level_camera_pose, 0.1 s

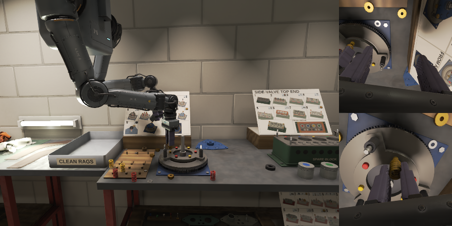R -3 311 896, 0 100 1, -45 -1 89, 21. L -65 211 1051, 19 98 -4, 23 0 97, 76. Base. Camera 419, 0 18 98, 100 2 0
R499578474500600501455499589021 L484553513519598496523500597076 B500500500

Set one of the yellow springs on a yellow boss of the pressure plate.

R499579474500600501455499589000
